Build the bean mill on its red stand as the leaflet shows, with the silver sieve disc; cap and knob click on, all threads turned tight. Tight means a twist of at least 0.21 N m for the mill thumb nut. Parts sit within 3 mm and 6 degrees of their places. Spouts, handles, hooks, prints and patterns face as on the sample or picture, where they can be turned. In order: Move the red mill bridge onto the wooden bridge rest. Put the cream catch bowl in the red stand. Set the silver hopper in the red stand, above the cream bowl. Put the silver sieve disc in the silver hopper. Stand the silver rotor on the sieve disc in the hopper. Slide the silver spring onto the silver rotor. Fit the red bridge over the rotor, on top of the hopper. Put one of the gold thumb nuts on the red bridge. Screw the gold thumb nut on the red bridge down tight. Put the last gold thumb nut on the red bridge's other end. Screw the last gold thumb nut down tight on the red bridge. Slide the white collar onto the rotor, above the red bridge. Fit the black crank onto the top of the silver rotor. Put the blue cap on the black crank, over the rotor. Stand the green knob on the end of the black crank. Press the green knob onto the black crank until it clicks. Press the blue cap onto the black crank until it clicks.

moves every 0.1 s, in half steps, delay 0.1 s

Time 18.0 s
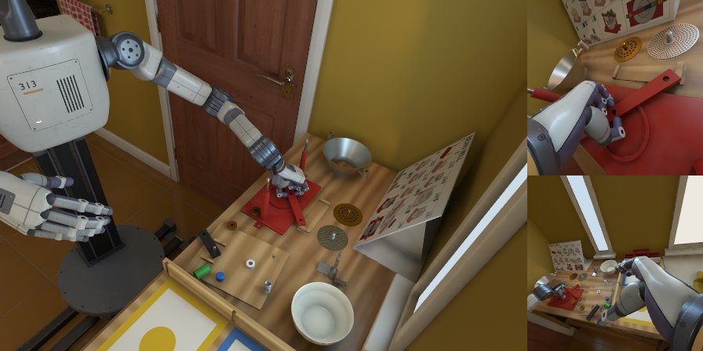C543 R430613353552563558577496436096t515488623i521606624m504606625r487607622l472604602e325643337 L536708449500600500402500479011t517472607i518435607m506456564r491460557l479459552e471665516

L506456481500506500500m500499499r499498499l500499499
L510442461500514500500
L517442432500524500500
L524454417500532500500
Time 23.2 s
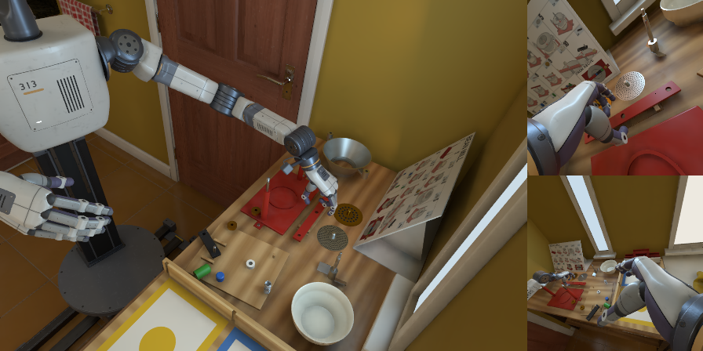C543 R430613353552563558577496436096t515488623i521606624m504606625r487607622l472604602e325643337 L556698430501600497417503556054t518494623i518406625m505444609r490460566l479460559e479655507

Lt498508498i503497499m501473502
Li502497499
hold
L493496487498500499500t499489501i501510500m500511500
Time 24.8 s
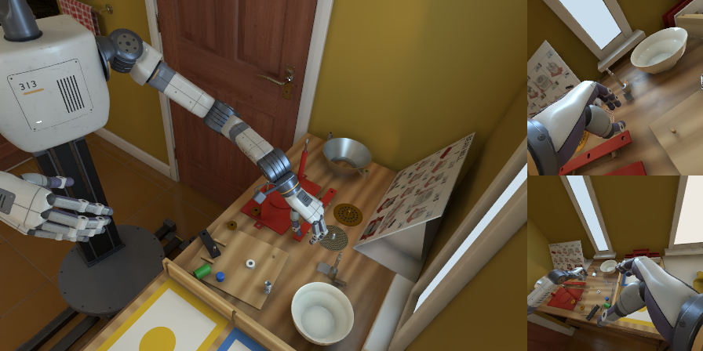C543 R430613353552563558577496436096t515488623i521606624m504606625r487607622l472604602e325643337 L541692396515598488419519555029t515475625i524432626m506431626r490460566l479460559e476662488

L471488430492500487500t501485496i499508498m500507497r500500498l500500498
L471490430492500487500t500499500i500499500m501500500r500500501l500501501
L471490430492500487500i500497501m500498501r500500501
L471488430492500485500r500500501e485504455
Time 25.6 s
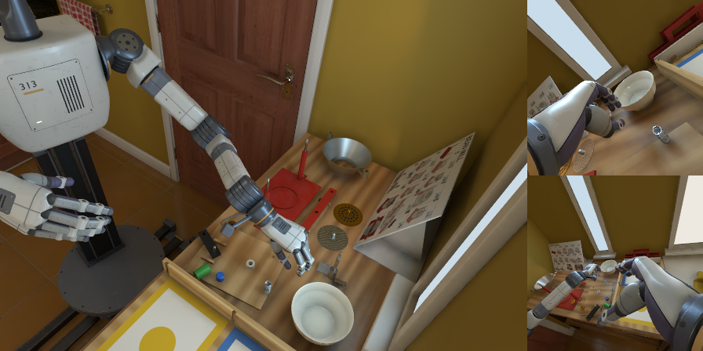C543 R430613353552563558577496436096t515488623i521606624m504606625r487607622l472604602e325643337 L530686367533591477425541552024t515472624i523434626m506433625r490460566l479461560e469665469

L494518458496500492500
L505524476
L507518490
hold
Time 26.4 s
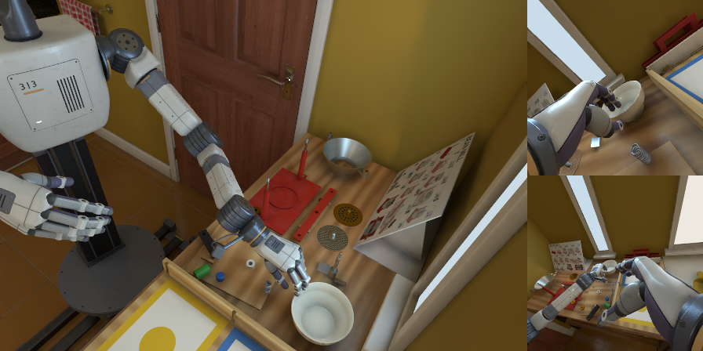C543 R430613353552563558577496436096t515488623i521606624m504606625r487607622l472604602e325643337 L529690357539588473427547550024t515472624i523434626m506433625r490460566l479461560e465665461

L505514497
L513528493501500498500
L516536490
L514532488t500495500i500505500m500505500
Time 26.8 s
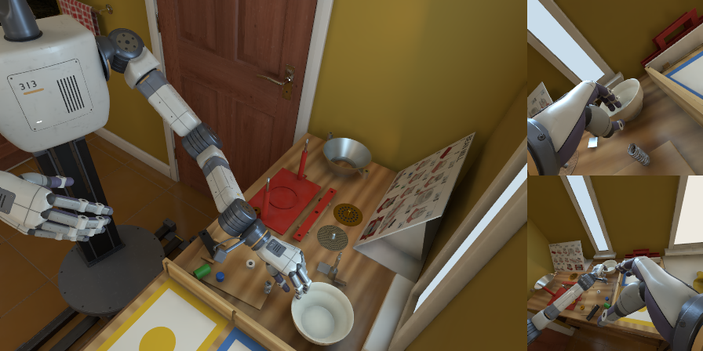C543 R430613353552563558577496436096t515488623i521606624m504606625r487607622l472604602e325643337 L530693356539588474428547550024t515472624i523434626m506433625r490460566l479461560e464665460

L511526491
L508518494m500505500
Lt501489497i499506498m500505498r500500499l500499499
Lt500499500i500501500m500501500
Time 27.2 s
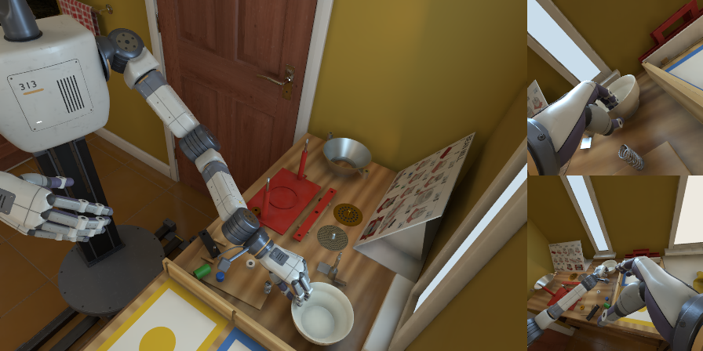C543 R430613353552563558577496436096t515488623i521606624m504606625r487607622l472604602e325643337 L533698355539588474428547550014t515467624i523439626m506439625r490460566l479461560e463664456

L502500501
Lt499500501i501503501m500503501l500500501
Lt500497500i501505500r500500501
Lt500496500i500506500m500505500
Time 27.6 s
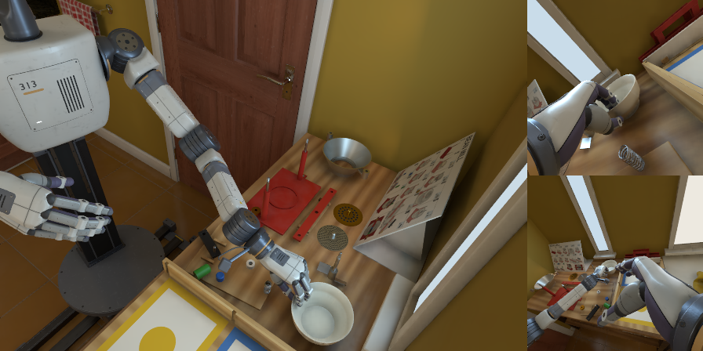C543 R430613353552563558577496436096t515488623i521606624m504606625r487607622l472604602e325643337 L533698355539588474428547550008t515465624i524442626m506441625r490460566l478461559e463664456

Lt500496500i500506500m500505500
Lt500496500i500501499m500505500
Lt500499500i499504499m500501500
Lt502481492i497512495m500508495r500500498l501500498
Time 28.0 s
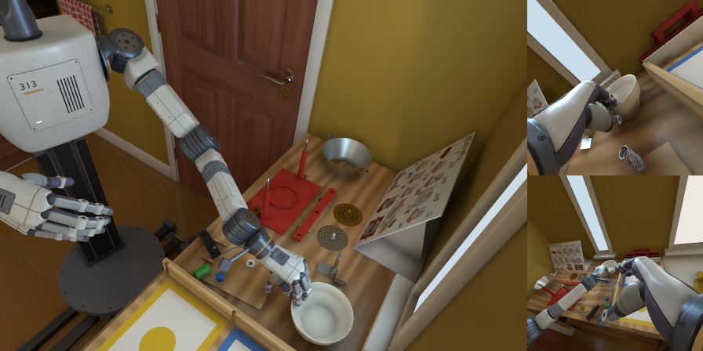C543 R430613353552563558577496436096t515488623i521606624m504606625r487607622l472604602e325643337 L533698355539588474428547550001t515462625i524445626m506446626r490460566l478461560e463664456

Lt505464480i495521490m499517489r500500497
Lt508454468i493526485m498522484r500500497l501500497
Lt508456469m498522485r500500497
Li494527485m499523485r500500497l501500497
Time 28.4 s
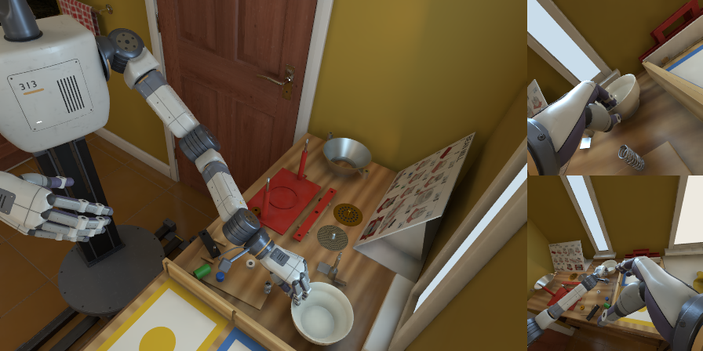C543 R430613353552563558577496436096t515488623i521606624m504606625r487607622l472604602e325643337 L533698355539588474427547550000t515458623i523446626m506447625r490460563l479461557e463664456

Lt508457470r500500497
Lm498523485r500500497l500500498
Lr500500497l500500498
hold
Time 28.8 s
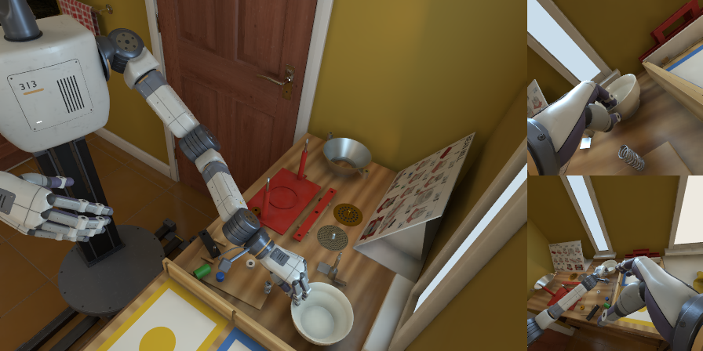C543 R430613353552563558577496436096t515488623i521606624m504606625r487607622l472604602e325643337 L533698355539588474427547550000t515458623i524447626m506447625r490460560l479461554e463664456

L500496500r500499498l500499498
L500486500
L499472502
L494448513498498499500r499499499l500499499
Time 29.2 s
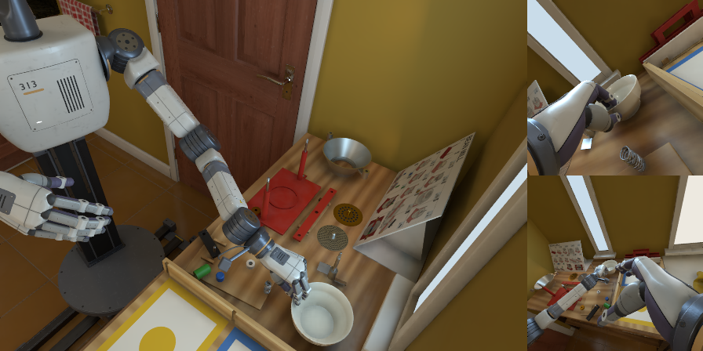C543 R430613353552563558577496436096t515488623i521606624m504606625r487607622l472604602e325643337 L533696355539588474427547550000t515458623i524447626m506446625r490460558l479460552e463664456

L485426529498496499500e520502538
L476412549499492497500e521508553
L470410568499488496500t508457471i493526486m498524484r500499499l500499499e519514560
L469418585499484496500e515518565
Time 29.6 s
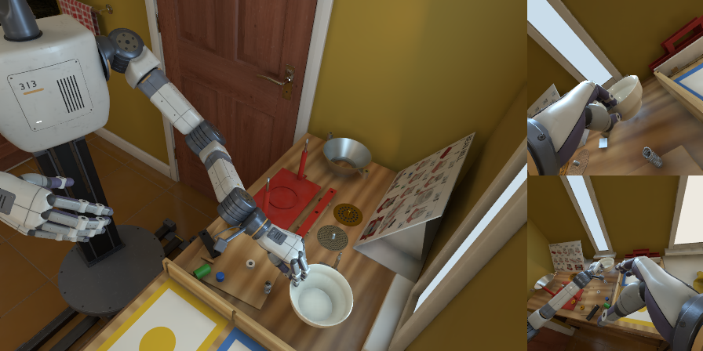C543 R430613353552563558577496436096t515488623i521606624m504606625r487607622l472604602e325643337 L530682362541588475426548547000t515458623i524447626m506446625r490459557l478459552e466664462

L473430592497482495500
L483446603497480495500
L488460612497480495500
L493470617500478494500
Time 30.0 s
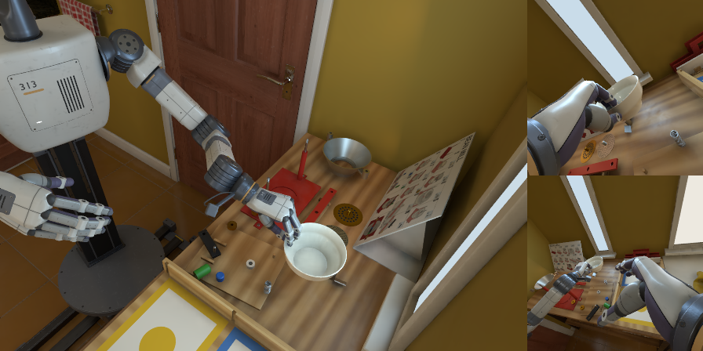C543 R430613353552563558577496436096t515488623i521606624m504606625r487607622l472604602e325643337 L525669381547586479422551537000t515458623i524447626m506446625r490458556l478458551e469668476

L493474617500478494500e503510578
L495474618498476493500e503504578
L495472618498476493500e500500580
L493474617498476493500e497500579
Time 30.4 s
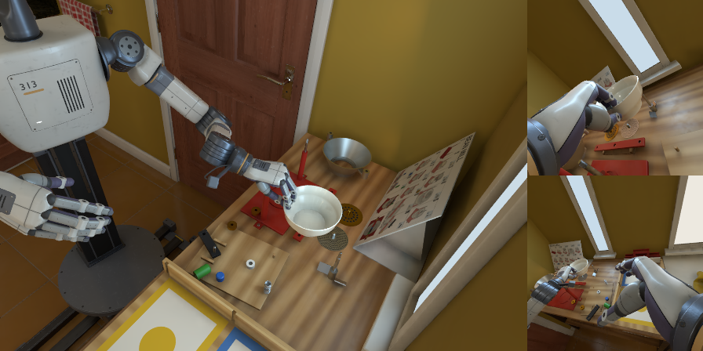C543 R430613353552563558577496436096t515488623i521606624m504606625r487607622l472604602e325643337 L525664405553584485420555524000t515458623i524447626m506446625r490458556l478458551e469671492

L491482617499478496500e493498582
L484510612499482496500e480504590
L474540603499484496500e468506597
L466570588499488496500e458510596
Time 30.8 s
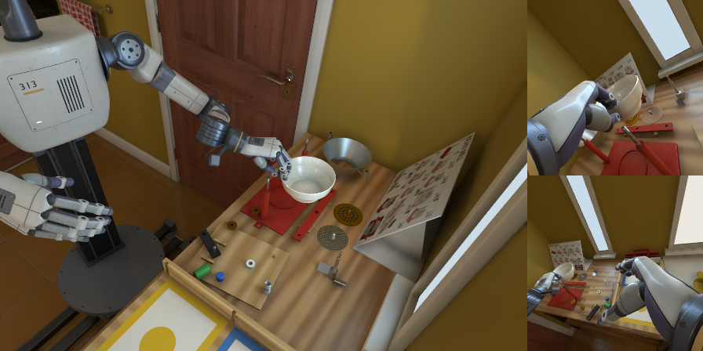C543 R430613353552563558577496436096t515488623i521606624m504606625r487607622l472604602e325643337 L522663427557582492419558513000t515458623i524447626m506446625r490458556l478458551e468671508

L464582575501492498500e454508588
L462592568501494498500e449506583
L461590563501494498500e450500574
L471578547e460500555
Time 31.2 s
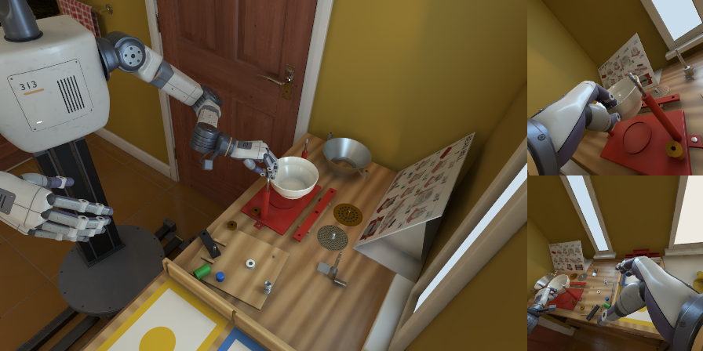C543 R430613353552563558577496436096t515488623i521606624m504606625r487607622l472604602e325643337 L515679443559581495419559508000t515458623i524447626m506446625r490458556l478458551e459672527

L483560528e472502529
L495538511500498500500e484504512
L497520503t508458471m498525483r500499500e492502504
L497508501
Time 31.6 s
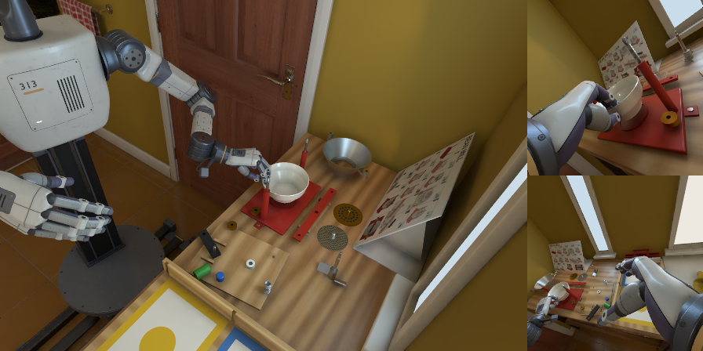C543 R430613353552563558577496436096t515488623i521606624m504606625r487607622l472604602e325643337 L512690448559581496419559507000t515458623i524447626m506446625r490458556l478458551e453672535

L497502501501500498500
hold
hold
hold
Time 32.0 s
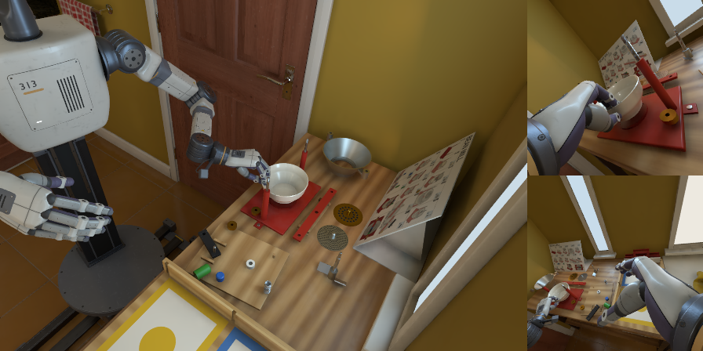C543 R430613353552563558577496436096t515488623i521606624m504606625r487607622l472604602e325643337 L512691448559581496420559507000t515458623i524447626m506446625r490457556l478458551e452672535

L504498501498500506500
L505500504498500514500
L506500506497500518500
L506502506497500518500
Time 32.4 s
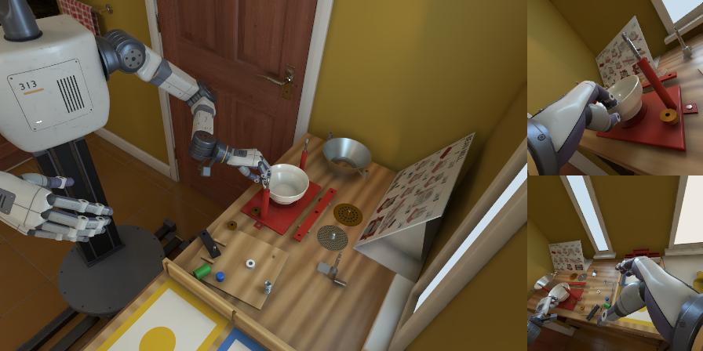C543 R430613353552563558577496436096t515488623i521606624m504606625r487607622l472604602e325643337 L512692449554584495416554506000t515458623i524447626m506446625r490457556l478458551e453672535

L505506504498500512500
L502512501
L500514500499500497500
L498512499498500493500
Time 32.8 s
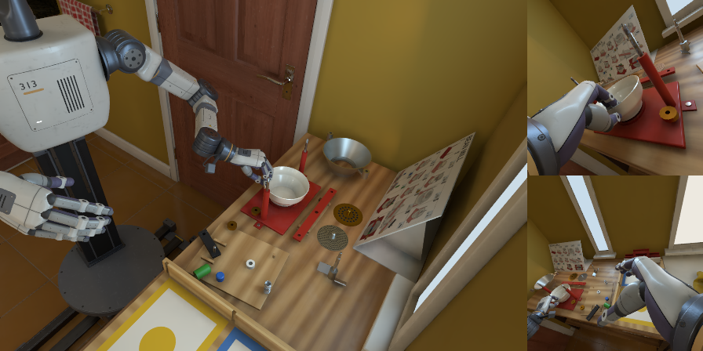C543 R430613353552563558577496436096t515488623i521606624m504606625r487607622l472604602e325643337 L513694449548588494412548505000t515458623i524447626m506446625r490457556l478458551e453671536

L496512501499500489500
L494512500499500489500
L496508501
hold
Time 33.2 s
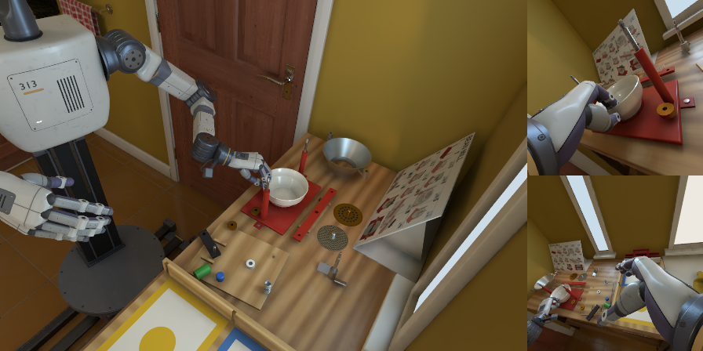C543 R430613353552563558577496436096t515488623i521606624m504606625r487607622l472604602e325643337 L513696449552585493415553505000t515458623i524447626m506446625r490457556l478458551e451672536

L500500500501500498500
hold
hold
Lt504476489i496514494m499514492
Lt500499500i500501500m500501500
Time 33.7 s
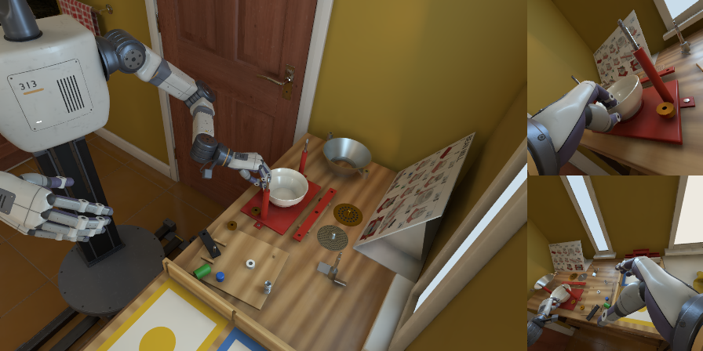C543 R430613353552563558577496436096t515488623i521606624m504606625r487607622l472604602e325643337 L513696449553584493416553505000t515458623i524447626m506446625r490457556l478458551e451673536

Lt500502500i500498500m500498500
Lt500504500i501496500m498496500
Lt500510500i500487500m500490499r500501502l500501501
Lt501512500i500489499m499490499r500503503l501502505
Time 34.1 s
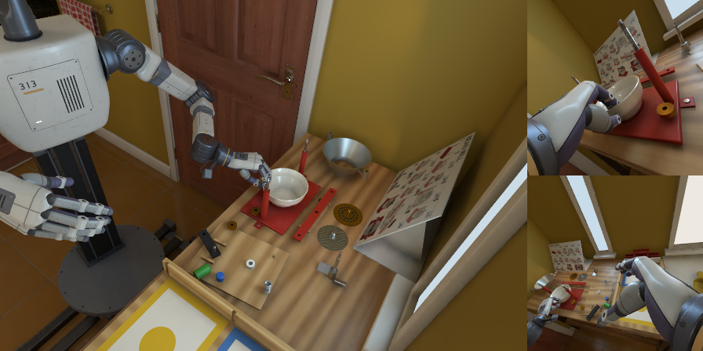C543 R430613353552563558577496436096t515488623i521606624m504606625r487607622l472604602e325643337 L513696449553584493416554505003t514461624i524444626m507444626r490457556l478458551e451673536

Lt500507501i500494499m499494500r500502506l500501503
Li500500499r500501504l501501505
Ll501501504
Lm500501500r500500502
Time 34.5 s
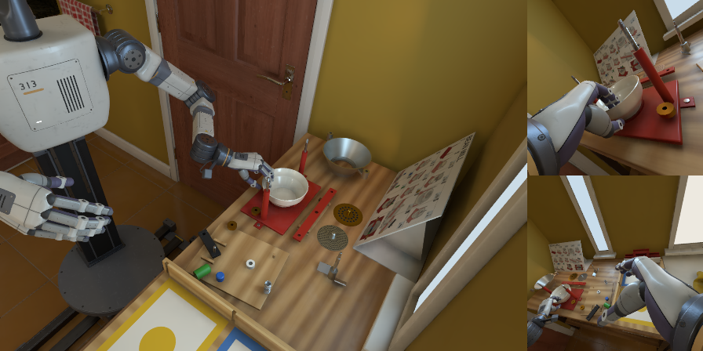C543 R430613353552563558577496436096t515488623i521606624m504606625r487607622l472604602e325643337 L513696449553584493416554505022t515471624i524435625m506435625r490460561l478460555e451673536

Lr500500502l500501502
L494488500r500500502
L483468501r500500502l500500501
L484450503505504504500t500504500i500496500m500496500r500500502e519480508
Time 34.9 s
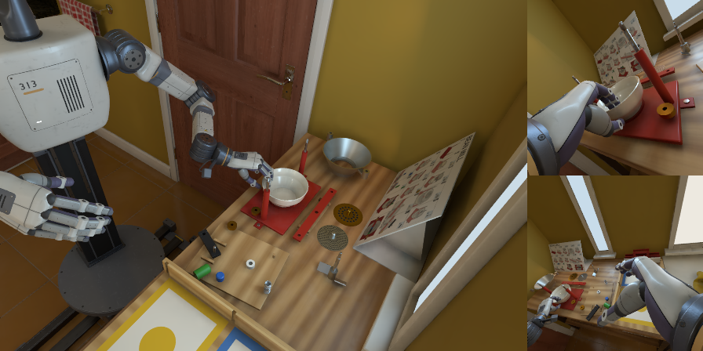C543 R430613353552563558577496436096t515488623i521606624m504606625r487607622l472604602e325643337 L512694449553584493416554505021t515471625i524435625m506436625r490460564l479461559e451673536

L500440506513512506500e536458518
L522438511519520506500e549436524
L538446512525524508500e552422529
L546450512527528508500e550414528
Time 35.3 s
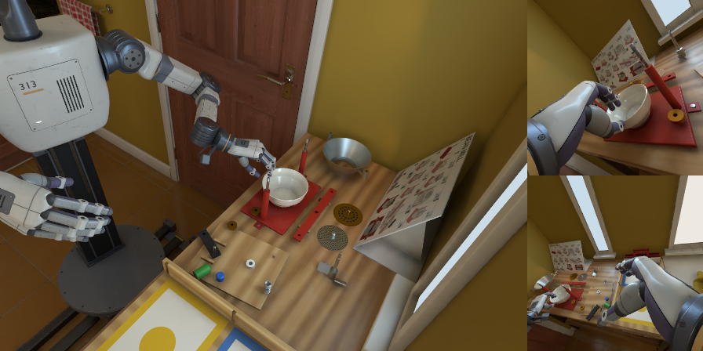C543 R430613353552563558577496436096t515488623i521606624m504606625r487607622l472604602e325643337 L513683451550587497415550518028t514475625i524432625m506432625r490460566l479461559e457665539

L549456511526528510500
L548462509526528510500
L544470507526528510500
L542480505527528508500
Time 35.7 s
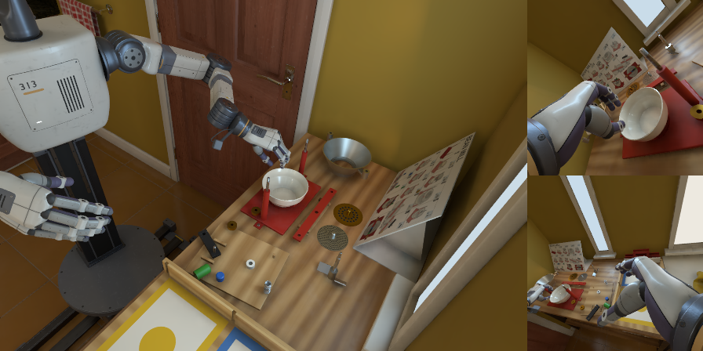C543 R430613353552563558577495436096t515488623i521606624m504606625r487607622l472604602e325643337 L522675453544590505418538543028t514475625i524431625m506432625r490460566l479461559e466649544

L541488504527528508500
L539494502526528510500
L537498501528528511500
L535502501529528509500
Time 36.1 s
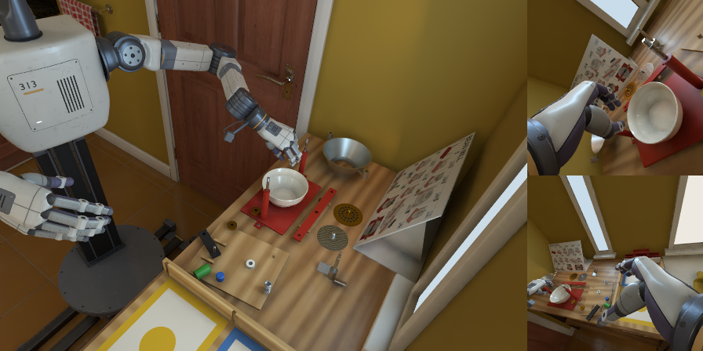C543 R430613353552563558577496436096t515488623i521606624m504606625r487607622l472604602e325643337 L530673454540591514427523564028t514475625i524431625m506432625r490460566l479461559e471638544

L535504501527530508500
L535506501527528508500
L534508500526528510500
L534508498526528510500
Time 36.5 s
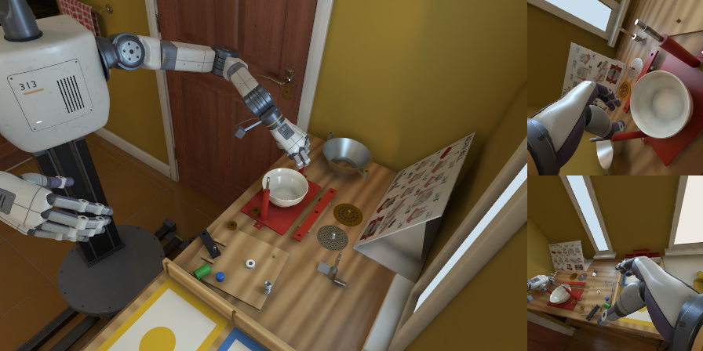C543 R430613353552563558577496436096t515488623i521606624m504606625r487607622l472604602e325643337 L537673455538589523440505580028t514475625i524431625m506432625r490460566l479461559e474637540

L534508498529528509500
L534508500529528509500
L530508503527528508500
L529508507527530508500
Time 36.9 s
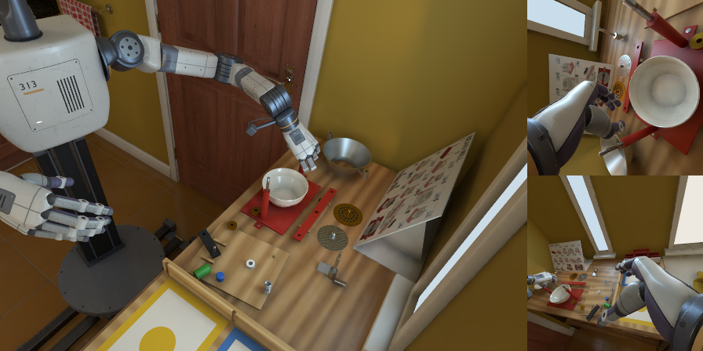C543 R430613353552563558577496436096t515488623i521606624m504606625r487607622l472604602e325643337 L544675455538587533457484589028t514475625i524431625m506432625r490460566l479461559e478640533

L529508507527530508500
L529506509529528509500
L526506510529528509500
L526506512529528509500
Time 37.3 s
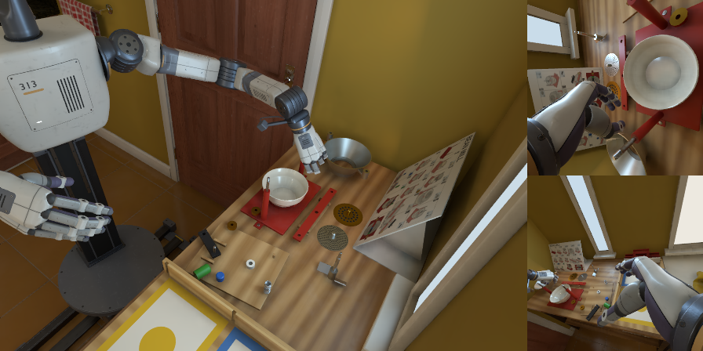C543 R430613353552563558577496436096t515488623i521606624m504606625r487607622l472604602e325643337 L550676457540582542477465591028t514475625i524431625m506432625r490460566l479461559e481641525

L525508514527528508500
L524508518527528508500
L523508520528528511500
L521506519528528511500
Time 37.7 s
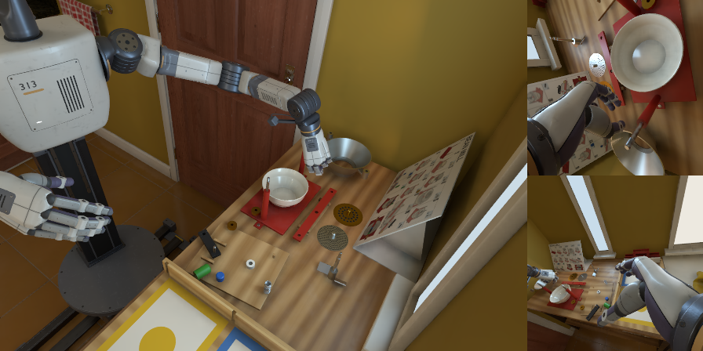C543 R430613353552563558577495436096t515488623i521606624m504606625r487607622l472604602e325643337 L556678461544575549500445583028t514475625i524431625m506432625r490460566l479461559e484640516

L519506519527528508500
L521506521527528508500
L521506521527528508500
L521508521529528509500
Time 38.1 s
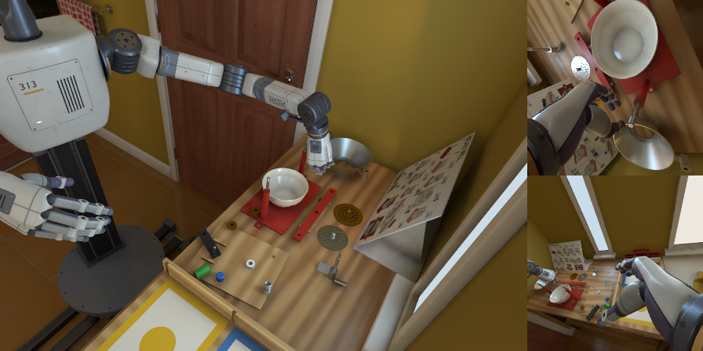C543 R430613353552563558577496436096t515488623i521606624m504606625r487607622l472604602e325643337 L560679464549569553517433572028t514475625i524431625m506432625r490460566l479461559e486638511

L521508521529528509500
L521508521527528508500
L522510524527528508500
L522518524525524508500
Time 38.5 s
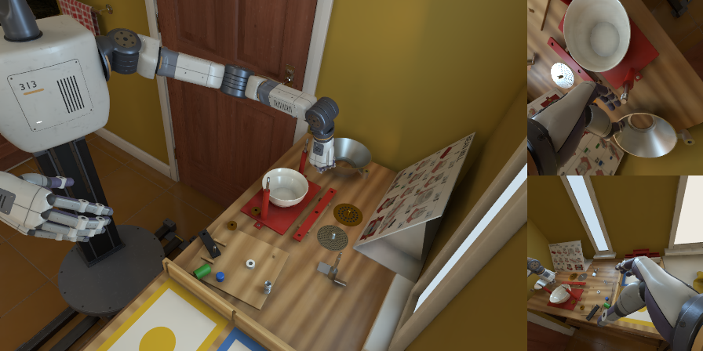C543 R430613353552563558577496436096t515488623i521606624m504606625r487607622l472604602e325643337 L564680469556562555534422553028t514475625i524431625m506432625r490460566l479461559e487637505

L522528524517518505500
L518528516510510503500
L511520512506504502500
L505508504
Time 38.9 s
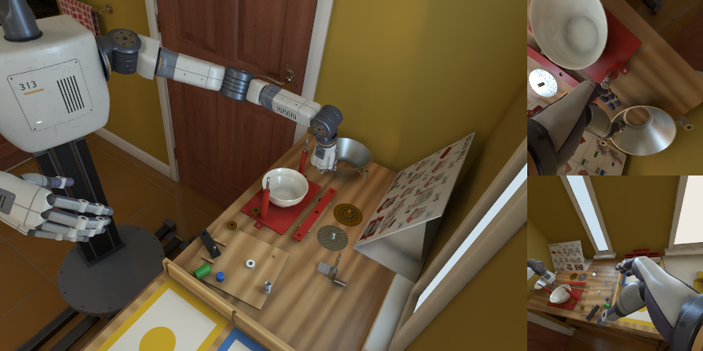C543 R430613353552563558577496436096t515488623i521606624m504606625r487607622l472604602e325643337 L569685473560557556542418540028t514475625i524431625m506432625r490460566l479461559e488637501

L502502501500502500500
L500500500
hold
hold
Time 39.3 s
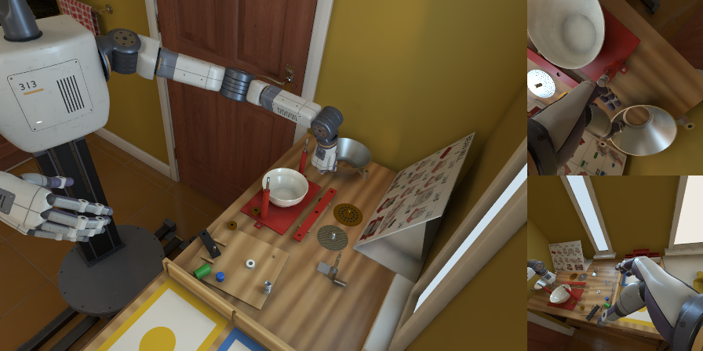C543 R430613353552563558577496436096t515488623i521606624m504606625r487607622l472604602e325643337 L569685473561557555542418539028t514475625i524431625m506432625r490460566l479461559e488637501

L506518506
L511536512
L514544515502500501500
L513540512t501493500i500504500m500505500
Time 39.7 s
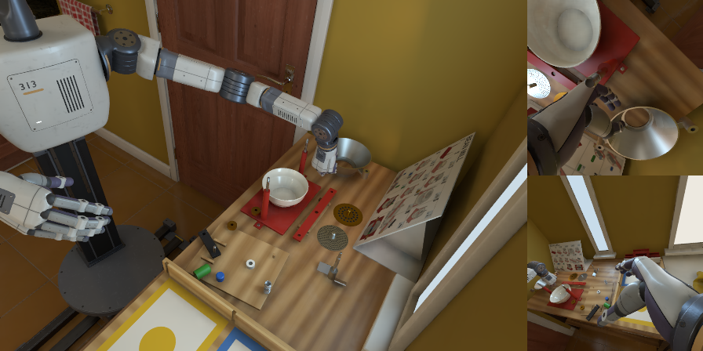C543 R430613353552563558577496436096t515488623i521606624m504606625r487607622l472604602e325643337 L570690475561557555542418539028t514475625i524431625m506432625r490460566l479461559e488638500

L512532510
L508524507t500494500i500504500m500505500
L505512506i500504500m500504500
Li500504500
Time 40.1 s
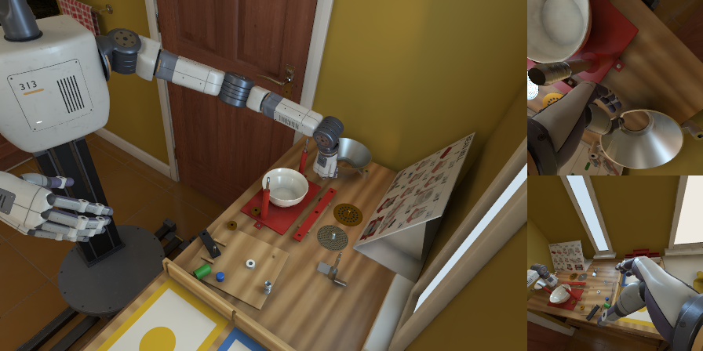C543 R430613353552563558577496436096t515488623i521606624m504606625r487607622l472604602e325643337 L573696477560557556542418538017t515468625i524436625m506437625r490460566l479461559e487639497

Lt501491497i499503499m500504498r500500499
Lt500495500i500504500m500504500r500500501
Lm500504500
Lt500503501m500503501r500500501
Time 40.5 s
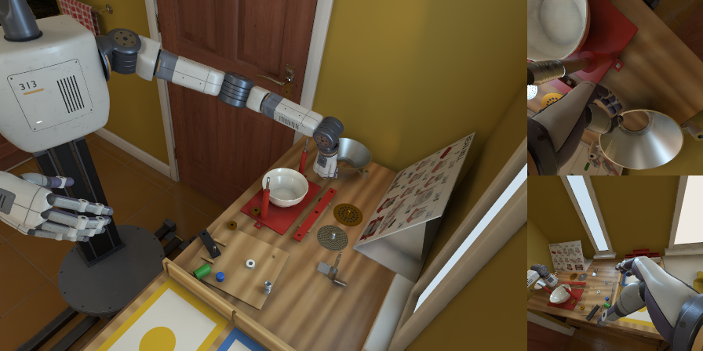C543 R430613353552563558577496436096t515488623i521606624m504606625r487607622l472604602e325643337 L573696477561557556542418538008t515464624i524440625m506442625r490460566l479461559e487639497

Lt500503500i500504500m500504500
Li500504500m500504500
Li500505500m500505500
Li500505500
